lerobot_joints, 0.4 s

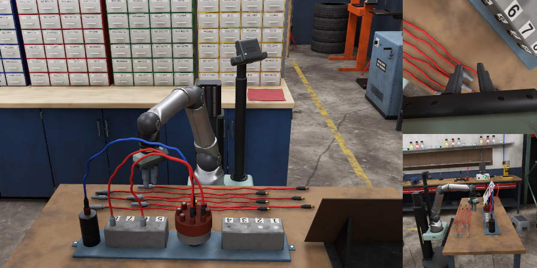R joints 26 17 5 75 -3 86 -68, 518 -199 154, 3 -4 -100, 73 -68 5, 25. Torso joints 249. Base. Camera 1819 38 917, -91 -4 -41, -3 100 -2
{"j1.pos": 25.8, "j2.pos": 17.1, "j3.pos": 5.4, "j4.pos": 74.9, "j5.pos": -3.5, "j6.pos": 85.8, "j7.pos": -67.7, "grip.pos": 22, "t1.pos": 249.1, "forward.pos": 0.0, "left.pos": 0.0, "turn_left.pos": 0.0}

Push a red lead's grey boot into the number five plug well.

{"j1.pos": 24.8, "j2.pos": 18.3, "j3.pos": 3.2, "j4.pos": 84.2, "j5.pos": -26.6, "j6.pos": 75.8, "j7.pos": -84.7, "grip.pos": 22, "t1.pos": 249.1, "forward.pos": -0.1, "left.pos": 0.1, "turn_left.pos": 0.0}
